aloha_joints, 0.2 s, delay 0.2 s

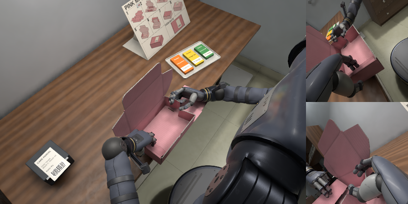R joints -12 20 -13 78 140 -56 -56, 390 -108 854, 2 100 -6, 96 0 30, 30, tips 20 28 123, 24 73 125, 7 73 125, -10 41 64, -21 39 58. L joints 8 36 -30 109 66 -75 -57, 372 135 845, 0 0 -100, -1 100 0, 37, tips 15 -35 123, 24 -88 125, 7 -88 125, -10 -40 64, -21 -40 57. Torso joints 789. Base. Camera 136 355 1648, 36 -43 -83, -78 -63 -2
[0.147, 0.626, -0.525, 1.906, 1.150, -1.302, -0.990, 0.39, 0.015, -0.035, 0.123, 0.024, -0.088, 0.125, 0.007, -0.088, 0.125, -0.010, -0.040, 0.064, -0.021, -0.040, 0.057, -0.202, 0.352, -0.220, 1.356, 2.451, -0.973, -0.983, 0.31, 0.020, 0.028, 0.123, 0.024, 0.073, 0.125, 0.007, 0.073, 0.125, -0.010, 0.041, 0.064, -0.021, 0.039, 0.058, 0.789, 0.000, 0.000, 0.000]

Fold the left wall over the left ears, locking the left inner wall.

[0.145, 0.638, -0.516, 1.901, 1.161, -1.301, -1.002, 0.36, 0.015, -0.035, 0.122, 0.023, -0.085, 0.125, 0.007, -0.086, 0.125, -0.010, -0.040, 0.064, -0.021, -0.040, 0.057, -0.201, 0.352, -0.223, 1.347, 2.447, -0.973, -0.982, 0.38, 0.015, 0.021, 0.124, 0.024, 0.072, 0.125, 0.006, 0.073, 0.125, -0.010, 0.041, 0.064, -0.021, 0.039, 0.058, 0.788, 0.000, 0.000, 0.000]
